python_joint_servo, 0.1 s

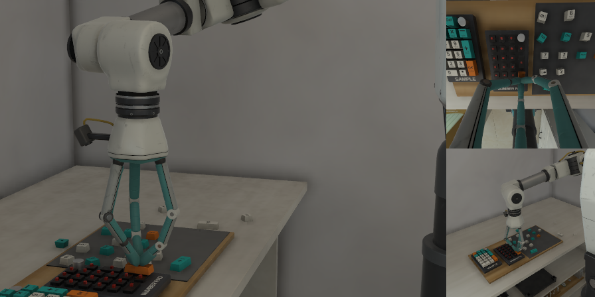R joints 76 27 -98 97 -106 78 17, 443 -13 53, 1 0 -100, -57 -82 -1, 0, tips 0 -4 198, 4 4 198, -4 4 198. Torso joints 395. Base. Camera 138 891 399, 20 -96 -20, -98 -20 1
arm.servo_j([1.328, 0.475, -1.702, 1.694, -1.851, 1.355, 0.296])
arm.gripper.move(0.000)
arm.move_thumb(0.000, -0.004, 0.198)
arm.move_index(0.004, 0.004, 0.198)
arm.move_middle(-0.004, 0.004, 0.198)
torso.move(0.395)
base.move(0.000, 0.000, 0.000)

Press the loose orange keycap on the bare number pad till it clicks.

arm.servo_j([1.353, 0.512, -1.716, 1.744, -1.830, 1.356, 0.246])
arm.gripper.move(0.006)
arm.move_thumb(0.000, 0.002, 0.195)
arm.move_index(-0.007, -0.004, 0.193)
arm.move_middle(0.006, -0.003, 0.193)
